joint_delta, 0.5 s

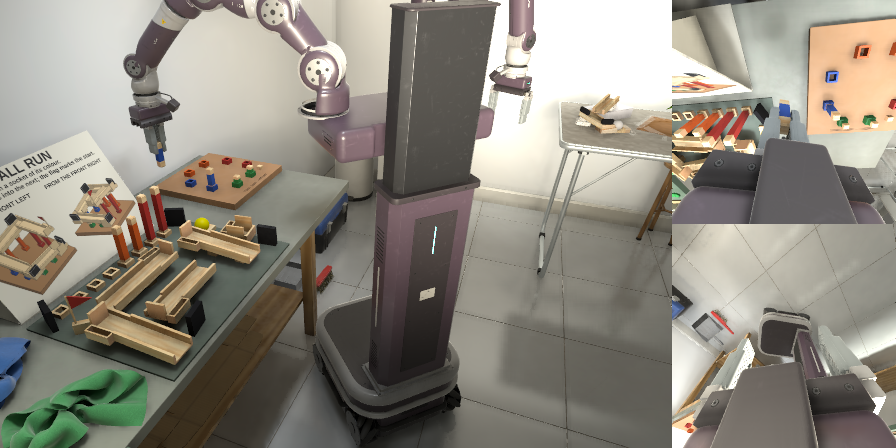R joints 83 8 28 129 -1 15 -14, 89 -435 220, 0 0 -100, -93 -36 0, 94. L joints 59 39 24 74 0 43 -28, 304 588 198, 0 1 -100, 50 -87 -1, 15. Torso joints 727. Base. Camera -1008 606 690, 79 -33 -52, -39 -92 0

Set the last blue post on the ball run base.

L473503506503500489555485 B500500500
